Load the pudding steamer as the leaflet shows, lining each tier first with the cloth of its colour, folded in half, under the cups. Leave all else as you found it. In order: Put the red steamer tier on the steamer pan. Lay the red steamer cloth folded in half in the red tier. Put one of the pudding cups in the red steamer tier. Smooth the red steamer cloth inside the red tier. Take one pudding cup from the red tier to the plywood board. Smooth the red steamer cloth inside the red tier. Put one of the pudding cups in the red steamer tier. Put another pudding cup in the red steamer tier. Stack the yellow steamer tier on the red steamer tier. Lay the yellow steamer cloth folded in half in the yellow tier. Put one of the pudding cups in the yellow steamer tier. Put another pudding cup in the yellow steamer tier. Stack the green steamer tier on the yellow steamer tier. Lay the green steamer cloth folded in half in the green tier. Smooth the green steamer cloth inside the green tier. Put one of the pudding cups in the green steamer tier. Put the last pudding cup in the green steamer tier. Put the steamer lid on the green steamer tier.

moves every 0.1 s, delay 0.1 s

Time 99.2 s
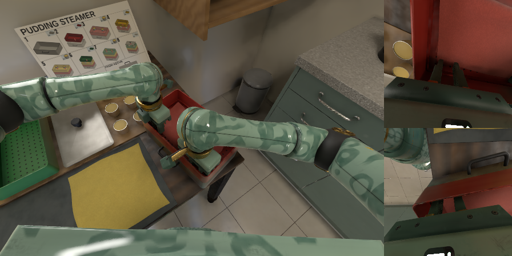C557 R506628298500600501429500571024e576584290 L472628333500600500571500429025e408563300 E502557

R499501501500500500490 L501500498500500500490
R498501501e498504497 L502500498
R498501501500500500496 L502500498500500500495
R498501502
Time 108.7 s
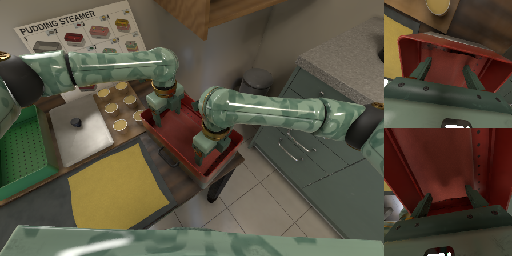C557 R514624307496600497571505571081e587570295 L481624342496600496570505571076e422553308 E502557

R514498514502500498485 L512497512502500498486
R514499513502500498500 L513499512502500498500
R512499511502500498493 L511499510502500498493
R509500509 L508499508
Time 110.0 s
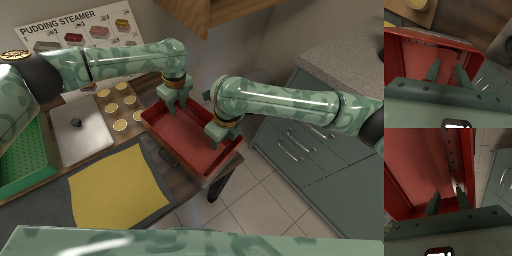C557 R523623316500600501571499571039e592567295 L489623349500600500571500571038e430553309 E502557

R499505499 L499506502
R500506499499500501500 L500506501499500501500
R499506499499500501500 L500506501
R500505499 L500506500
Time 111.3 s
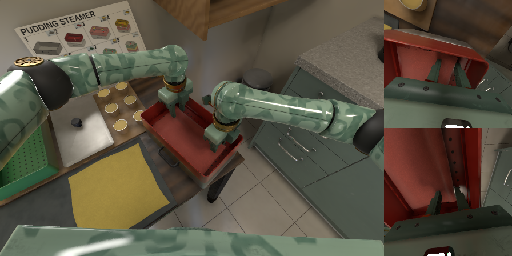C557 R523628316498600499571502571033e592571293 L488628351499600498571502571033e433556309 E502557

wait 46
R500501500500500500495 L500500500500500500494
hold
R500501499500500500494
hold
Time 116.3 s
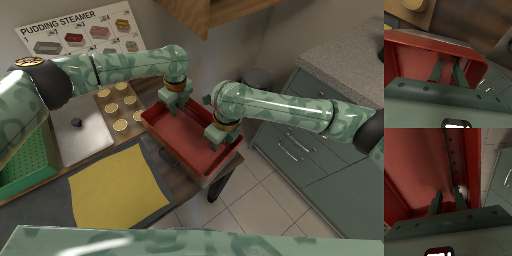C557 R522628316498600498571503571027e592571293 L488628351498600498571503571027e433556309 E502557

R501501500500500500495 L500500500500500500495
hold
R500501499501500499497 L500501500500500500497
R500501499
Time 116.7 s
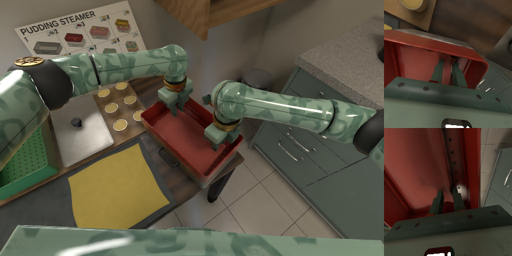C557 R523628316498600498571503571020e592571293 L488628351498600498571503571020e433556309 E502557

R500502499500500500500
hold
R501501499500500500497 L500500500500500500497
hold
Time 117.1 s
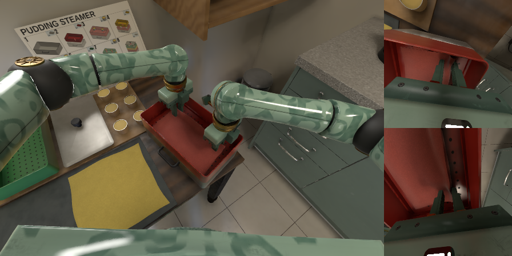C557 R522628316498600499571502571017e592571293 L488628351498600498571503571017e433556309 E502557

hold
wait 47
R500502500500500500494 L500501499501500500494
hold
L500501500500500500500
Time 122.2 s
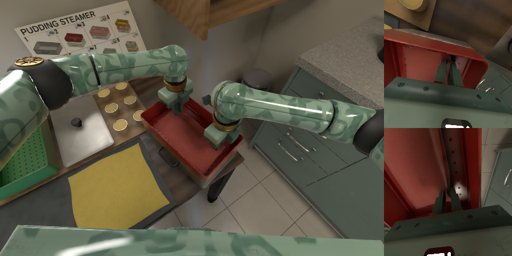C557 R522628316498600499571502571012e592571293 L488628351498600499571502571011e433556309 E502557

hold
R501502499500500500496 L500501500500500500497
L500501500500500500504
hold
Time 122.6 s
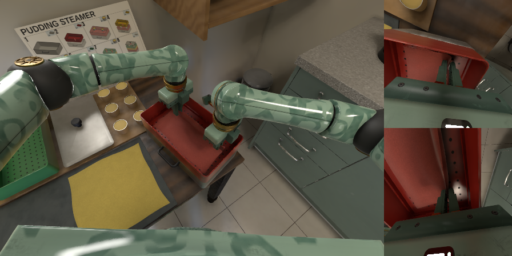C557 R522628316498600499571503571006e592571293 L488628351498600498571502571007e433556309 E502557

hold
R501502500500500499495 L500501500500500500490
hold
L499501500
hold
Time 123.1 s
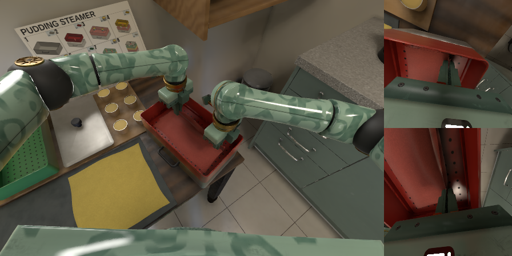C557 R523628316498600499571502571003e592571293 L488628351499600498571502571003e433556309 E502557

hold
R500497499 L499497500
R500492499 L499491499
R500486499501500499500 L498485499501500500500
R500480498 L498480499501500499500
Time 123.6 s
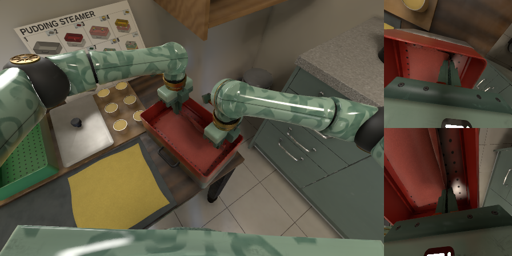C557 R522625315498600499571502571003e592570293 L488625350498600498571502571003e432555309 E502557

R499478498 L499478498501500499500
R499479499500500499500 L499478499501500499500
R501479501 L500479500
R502479502 L502478502
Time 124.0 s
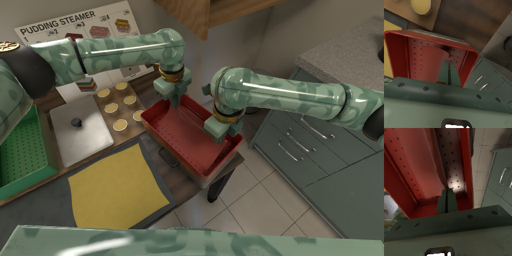C557 R522616315500600500571500571003e592564296 L488616350500600500571500571003e428550310 E502557

R503479502 L503478502
R503479502 L504479503
R504480504 L504480504
R505481505500500499500 L505481505
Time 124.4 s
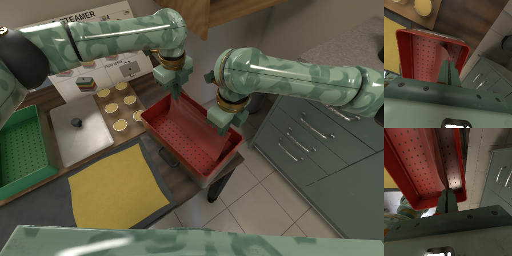C557 R523607316500600500571500571003e593557298 L489607351500600500571500571003e429544310 E502557

R507484506e504492500 L507485507
R508488507e505495499 L508488508
R507492506 L507491506
R505494505 L504493504
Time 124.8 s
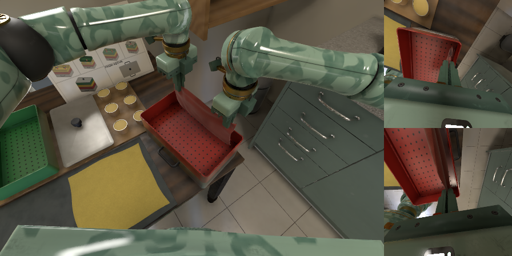C557 R527601319500600500571500571003e595552298 L492600354500600500571500571003e433541311 E502557

R502496502 L502496502
hold
hold
hold
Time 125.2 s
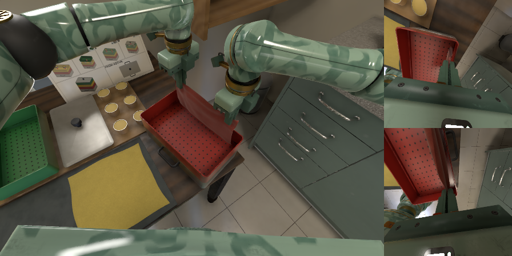C557 R527599320500600500571500571003e596551298 L493599355500600500571500571003e435540311 E502557

hold
hold
hold
hold
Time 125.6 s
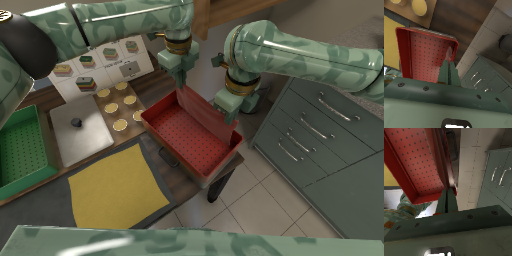C557 R527599320500600500571500571003e596551298 L493599355500600500571500571003e435540311 E502557

hold
hold
hold
hold
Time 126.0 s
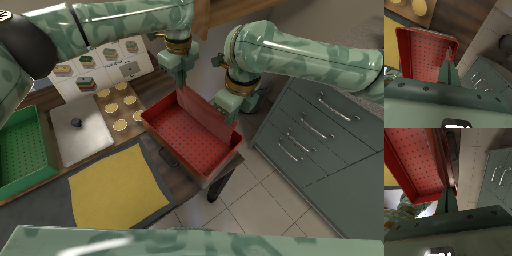C557 R527599320500600500571500571003e596551298 L493599355500600500571500571003e435540311 E502557

hold
hold
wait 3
R501501500 L500501500
R501503501 L501503501
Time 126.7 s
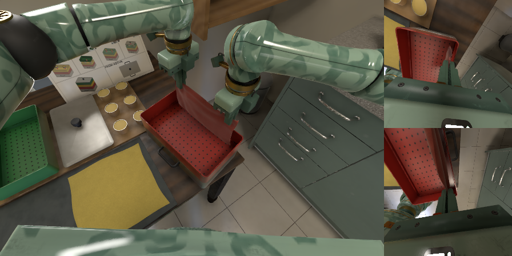C557 R527599320500600500571500571003e596551298 L493599355500600500571500571003e435540311 E502557

R501505501 L502505501
R502507501 L502506501
R501507500 L501507500
R500506499 L500507500
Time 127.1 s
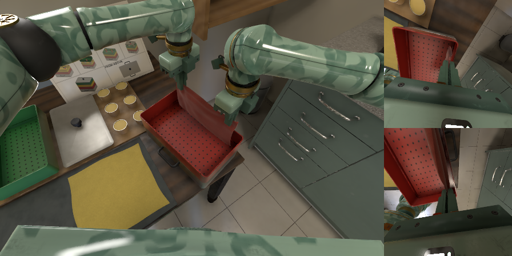C557 R528602321500600500571500571003e596553298 L493601356500600500571500571003e436541311 E502557

R498506498 L498506498
R497507497 L497506497
R498506497 L498506497
R499505498 L499506498
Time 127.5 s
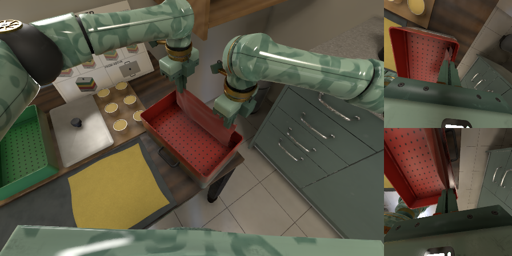C557 R527605320500600500571500571003e595555298 L493605355500600500571500571003e435543311 E502557

R501504500 L500506500
R502504502 L501507502
R503504502 L502507502
R503504502 L503507502
